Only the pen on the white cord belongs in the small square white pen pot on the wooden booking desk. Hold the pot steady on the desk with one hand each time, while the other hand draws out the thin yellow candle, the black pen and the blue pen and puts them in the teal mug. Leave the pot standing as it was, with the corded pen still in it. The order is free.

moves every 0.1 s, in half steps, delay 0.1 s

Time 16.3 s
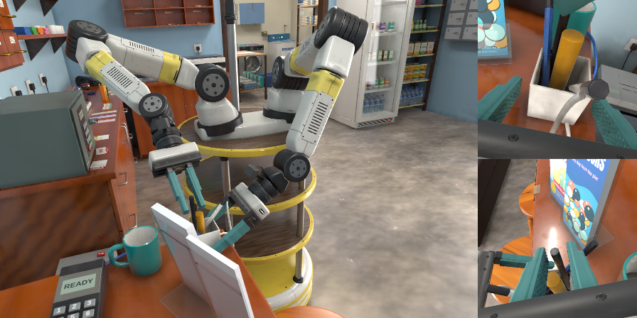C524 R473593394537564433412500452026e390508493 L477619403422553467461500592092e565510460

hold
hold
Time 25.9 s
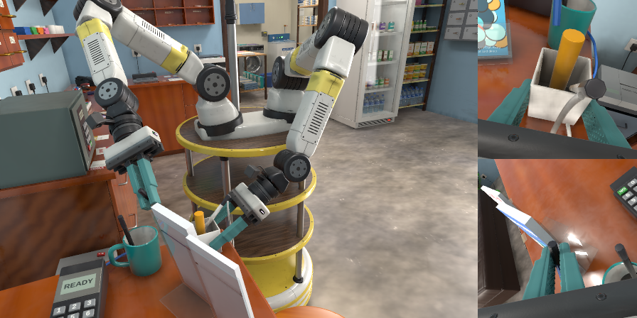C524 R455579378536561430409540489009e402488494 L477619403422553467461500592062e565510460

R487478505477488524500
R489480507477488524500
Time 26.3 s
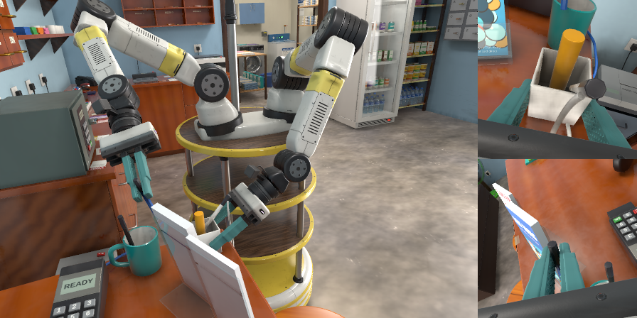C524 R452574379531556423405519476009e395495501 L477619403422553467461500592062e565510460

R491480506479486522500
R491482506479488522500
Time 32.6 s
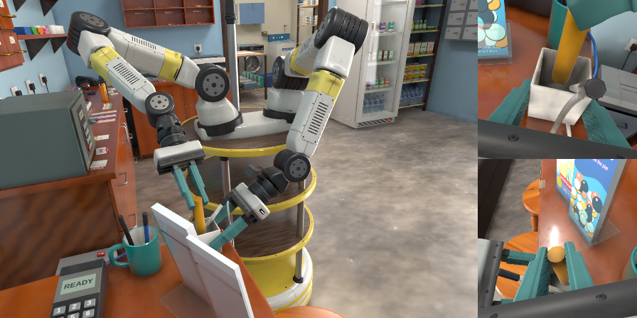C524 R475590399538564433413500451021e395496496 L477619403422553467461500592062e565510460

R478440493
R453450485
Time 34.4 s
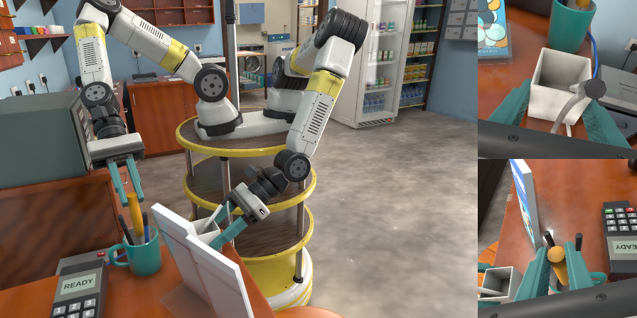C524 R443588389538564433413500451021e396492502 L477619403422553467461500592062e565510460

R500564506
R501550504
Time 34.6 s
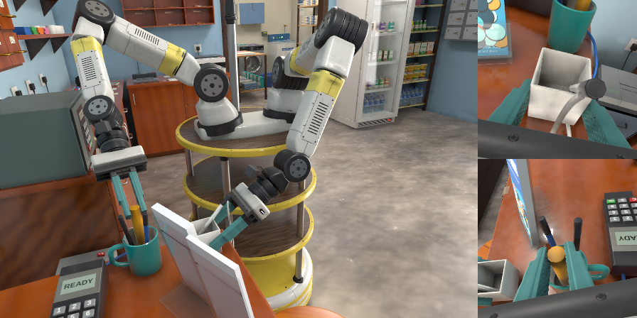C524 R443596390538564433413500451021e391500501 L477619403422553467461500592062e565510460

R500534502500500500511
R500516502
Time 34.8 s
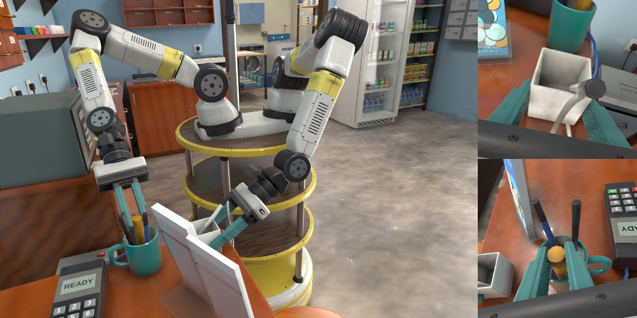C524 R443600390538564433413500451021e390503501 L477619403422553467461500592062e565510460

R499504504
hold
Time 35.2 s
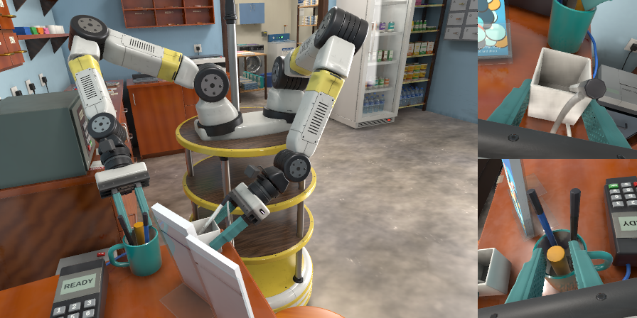C524 R443602390538564433413500450032e389505500 L477619403422553467461500592062e565510460

R500474506 L500500502500500500524
R495448514
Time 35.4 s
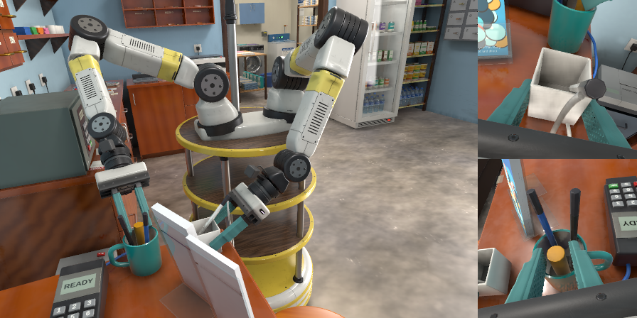C524 R443602390538564433413500450032e389505500 L477619403422553467461500592062e565510460

R489430523
R486422533
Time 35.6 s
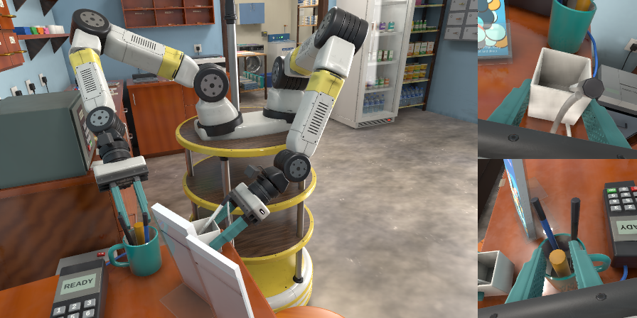C524 R442597391538564433413500451032e391500502 L477619403422553467461500592065e565510460

R477422547
R471426557 L503496503
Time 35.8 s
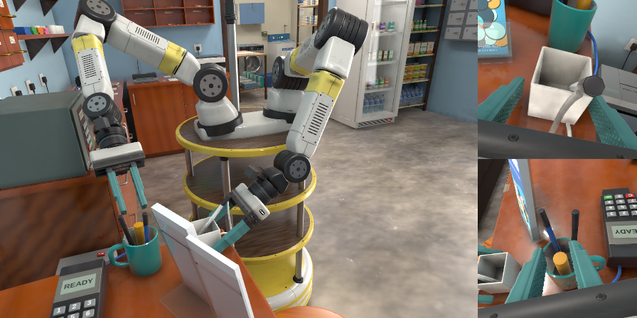C524 R440589395538564433413500451032e396491507 L477620403422553467461499592086e565510460

R472440551e530452561 L517486510
R479456538e521470544 L533474516
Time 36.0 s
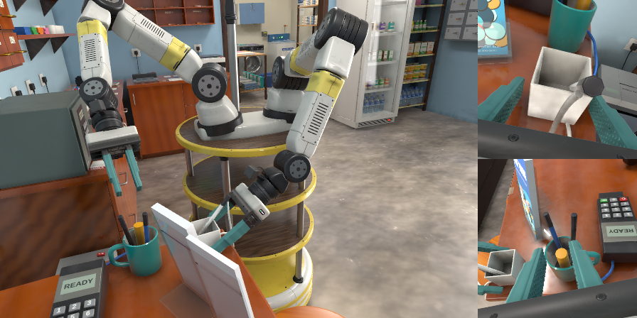C524 R436579402538564433413500451032e402480518 L477619403422553467461499592086e566509461

R491476523e512484522 L547466523
Re503496503 L556458527
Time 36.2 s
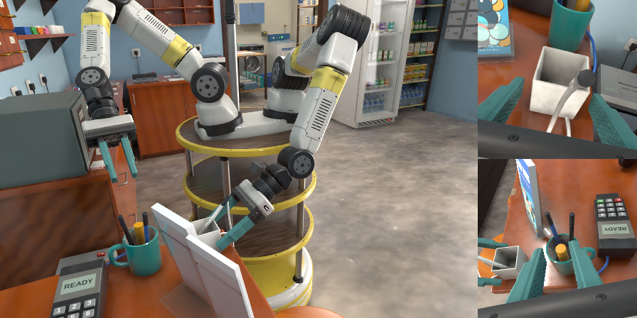C524 R434576405538564433413500451032e403478521 L481617404422553467461500592086e567507462

L561450528
L559448528
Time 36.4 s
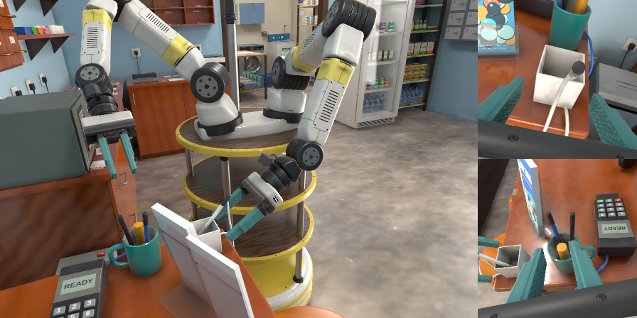C524 R434575406538564433413500450032e404478521 L489611408422553467461500592086e573499467

L550456525
L536466520
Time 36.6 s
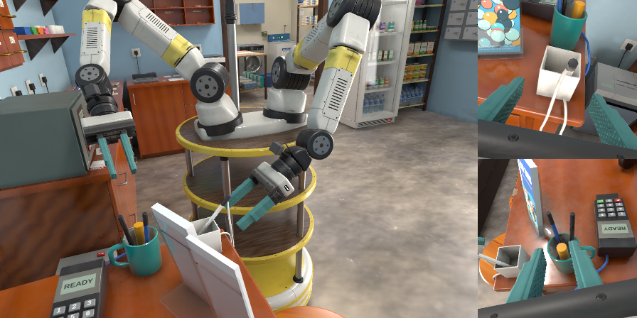C524 R434575406538564433413500450032e404478521 L493607410422553467461500592086e575496470

R499498502 L519480512
hold
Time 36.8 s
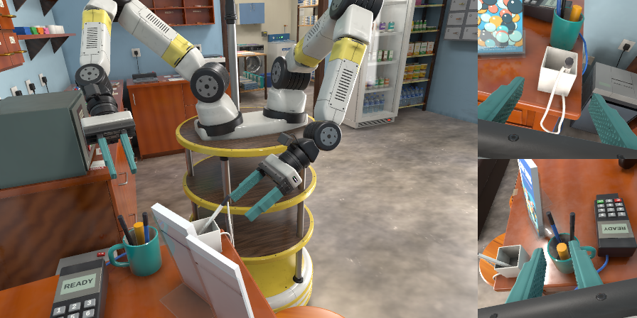C524 R434575406538564433413500450032e404478521 L498603412422553467461500592086e577492473

hold
hold
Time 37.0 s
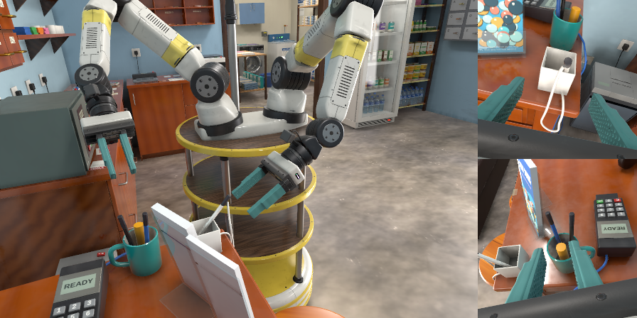C524 R434575406538564433413500450032e404478521 L498602412422553467461500592086e578491474

hold
hold
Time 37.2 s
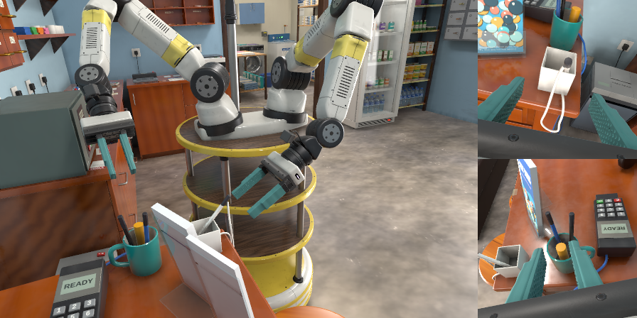C524 R434575406538564433413500450032e404478521 L498602412422553467461500592086e578491474

hold
hold
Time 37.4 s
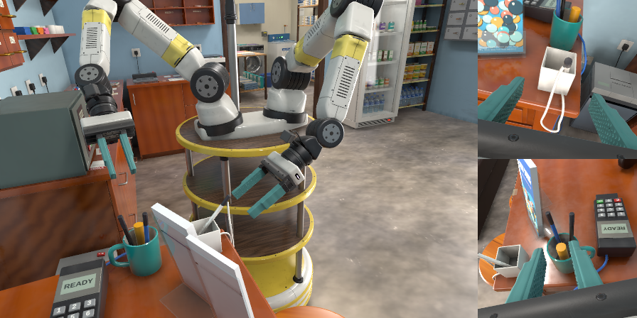C524 R434575406538564433413500450032e404478521 L498602412422553467461500592086e578491474

hold
hold
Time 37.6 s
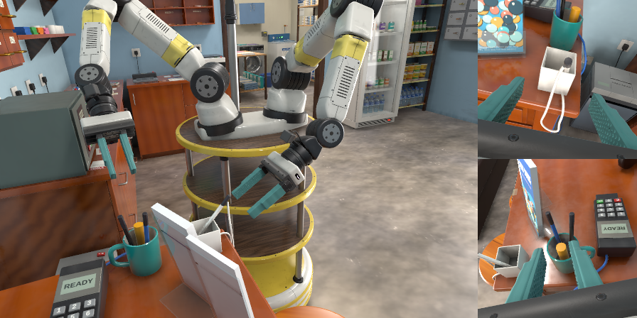C524 R434575406538564433413500450032e404478521 L498602412422553467461500592086e578491474

done
